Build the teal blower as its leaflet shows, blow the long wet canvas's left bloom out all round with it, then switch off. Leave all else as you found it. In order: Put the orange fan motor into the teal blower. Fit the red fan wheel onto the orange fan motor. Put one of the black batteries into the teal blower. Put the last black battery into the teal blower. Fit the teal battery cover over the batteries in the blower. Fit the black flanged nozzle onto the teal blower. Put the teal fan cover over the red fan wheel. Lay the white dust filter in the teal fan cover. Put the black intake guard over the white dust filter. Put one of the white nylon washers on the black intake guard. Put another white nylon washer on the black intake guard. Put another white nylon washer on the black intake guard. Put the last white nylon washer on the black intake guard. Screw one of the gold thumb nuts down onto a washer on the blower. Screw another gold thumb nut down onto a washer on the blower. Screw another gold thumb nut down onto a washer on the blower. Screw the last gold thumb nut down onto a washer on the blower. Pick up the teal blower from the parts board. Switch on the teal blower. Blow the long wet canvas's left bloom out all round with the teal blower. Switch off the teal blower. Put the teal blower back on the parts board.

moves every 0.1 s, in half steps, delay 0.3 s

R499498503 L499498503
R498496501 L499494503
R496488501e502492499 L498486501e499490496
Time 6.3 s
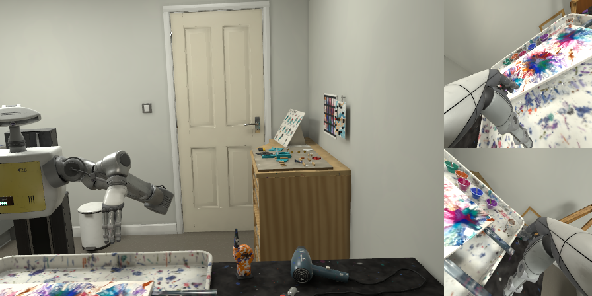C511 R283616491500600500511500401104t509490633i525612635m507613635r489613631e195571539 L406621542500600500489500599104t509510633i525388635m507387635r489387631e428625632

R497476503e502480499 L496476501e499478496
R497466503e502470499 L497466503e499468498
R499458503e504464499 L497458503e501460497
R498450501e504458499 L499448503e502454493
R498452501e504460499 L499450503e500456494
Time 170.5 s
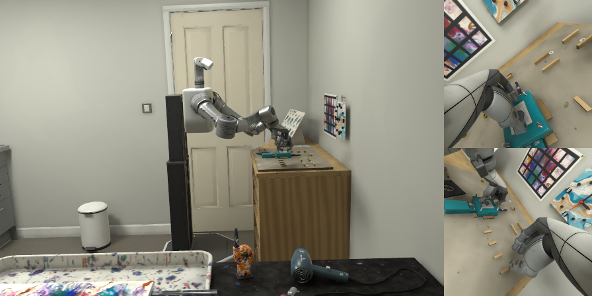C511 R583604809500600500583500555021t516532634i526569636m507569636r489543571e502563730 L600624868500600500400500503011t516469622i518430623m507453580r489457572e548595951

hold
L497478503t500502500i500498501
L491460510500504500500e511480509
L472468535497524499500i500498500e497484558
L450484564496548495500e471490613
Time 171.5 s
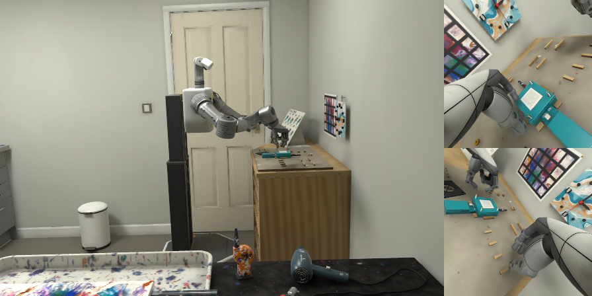C511 R583604809500600500583500556021t516532634i526569636m507569636r489543571e502563730 L589615882504600496408505540014t516471622i518428624m507453580r489457572e544590973

L430502585494566496500
L449514562495548498500
L471530538496528499500
L487542517498512501500
L494542506
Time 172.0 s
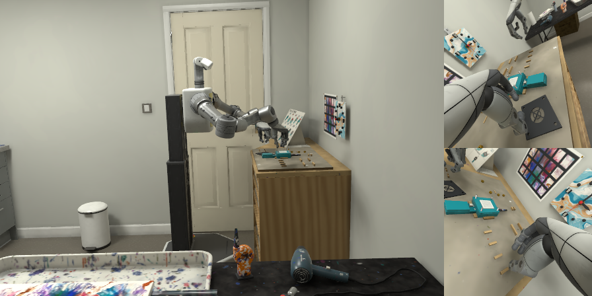C511 R583604809500600500583500555021t516532634i526569636m507569636r489543571e502563730 L569615906507599489452513586014t516471622i518428623m507453580r489457572e520570999

L496526501
hold
hold
hold
hold
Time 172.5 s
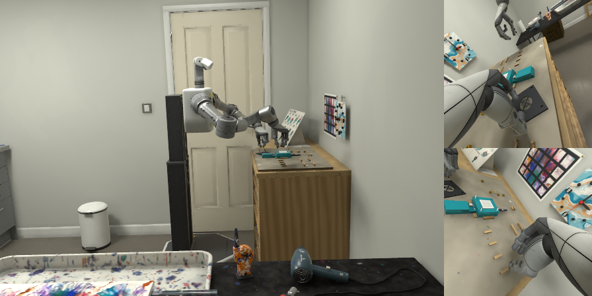C511 R583604809500600500583500555021t516532634i526569636m507569636r489543571e502563730 L566624909506599487459515590014t516471622i518428623m507453580r489457572e514568999

hold
L499498498
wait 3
L496514501
L496530501
L496532501
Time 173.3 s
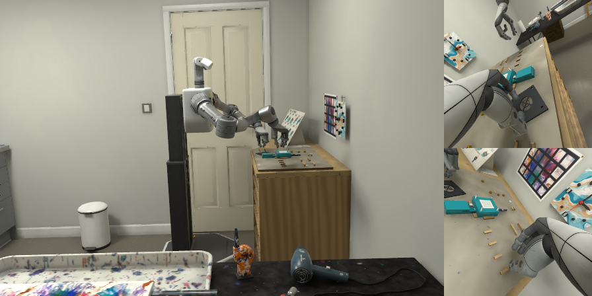C511 R583604809500600500583500555021t516532634i526569636m507569636r489543571e502563730 L567624908506599487459515590014t516471622i518428623m507453580r489457572e514568999

L496528501
L497522499
L499518498
L499516498
L499512498
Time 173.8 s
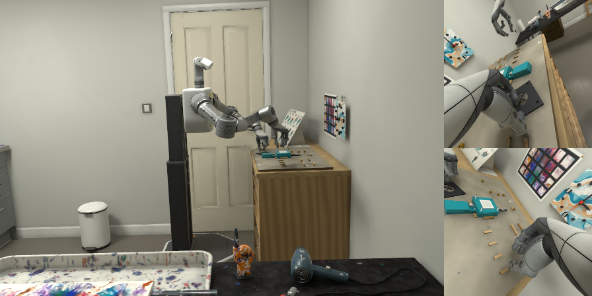C511 R583604809500600500583500555021t516532634i526569636m507569636r489543571e502563730 L566631909506599487459515590014t516471622i518428623m507453580r489457572e513572999

L497506499
hold
hold
Lt501497500i500503500
Lt501496500i500505500
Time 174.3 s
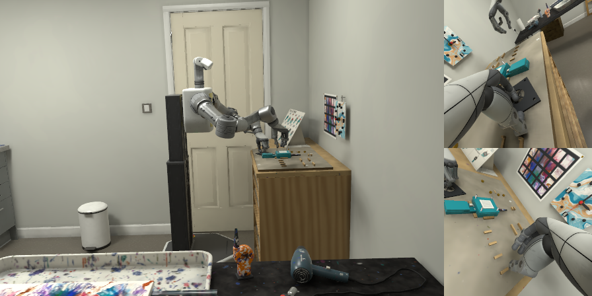C511 R583604809500600500583500555021t516532634i526569636m507569636r489543571e502563730 L567635908506599487459515590014t516470622i518428623m507453580r489457572e512575999

L498498501
Lt501496500i501505500
Lt500496500i500502500
Lt500498500i500502499r500500499
Lt500496498i500505497m500500497r500500497
Lt500495498i501507497
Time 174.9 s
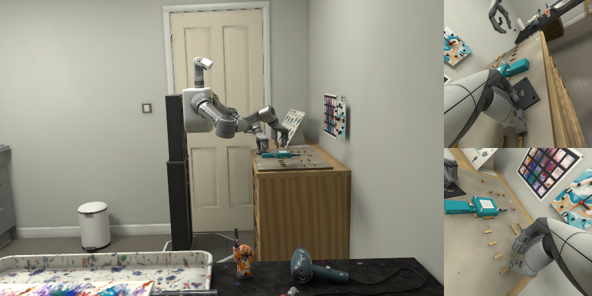C511 R583604809500600500583500555021t516532634i526569636m507569636r489543571e502563730 L567635908506599487459514590008t517467622i518432624m507453580r489457572e512575999

Lt500494498i501508497m500500496r500500497
Lm500500497r500500497
Lm500500497r500500497
Lm500500497r500500497
hold
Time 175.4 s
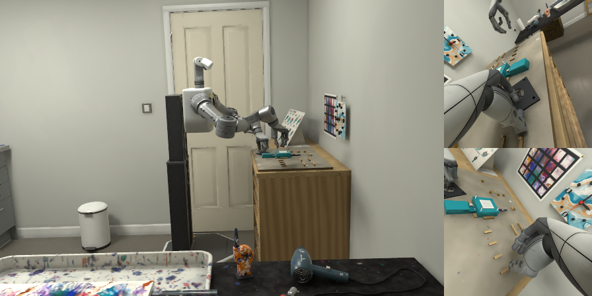C511 R583604809500600500583500555021t516532634i526569636m507569636r489543571e502563730 L567635908506599487459515590008t517467622i518432624m507453576r489457568e512575999

L497488499m500500497r500499497
L497468499
L498446501m500500497r500499497
L500434500
L508434491500504500500m500499497r500499498
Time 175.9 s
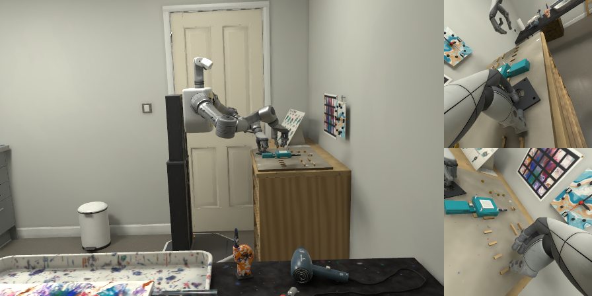C511 R583604809500600500583500555021t516532634i526569636m507569636r489543571e502563730 L566633908506599487459515590008t517467622i518432624m507453572r489456564e513575999

L519444481501508502500
L539462466501516504500
L563480443499528504500t500493498m500499499r500499499
L581492428500536506500
L587496422500536506500
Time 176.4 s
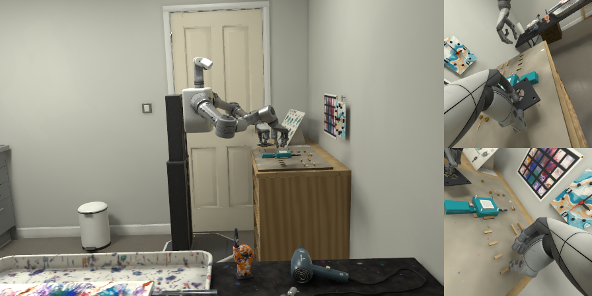C511 R583604809500600500583500555021t516532634i526569636m507569636r489543571e502563730 L571617904504599487465514593009t517467622i518432624m507452568r489455561e523563999

L584494423500534506500
L573494429499532504500
L553502446501524502500
L528514471500514500500
L511516490500506500500
